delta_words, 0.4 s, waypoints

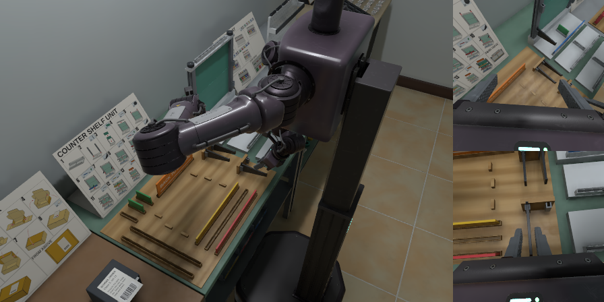R 124 1048 1024, -51 81 30, 50 0 87, 22. L -117 832 1003, -10 76 65, 99 0 16, 110. Base. Camera 1137, 0 69 72, 100 0 0

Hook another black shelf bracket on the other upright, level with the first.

R left 27 down 42 away 16 tipaway 0 L right 0 B500500500
